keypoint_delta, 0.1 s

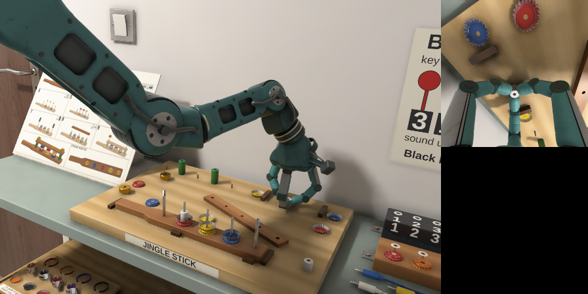R 167 383 746, 0 100 0, -100 0 -8, 11, tips 0 -14 136, 12 7 136, -12 7 136. Base. Camera 414, 2 33 95, 100 -5 0

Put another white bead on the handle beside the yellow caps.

R500500500489501499511501501t500506496i492495494m508495494 B500500500
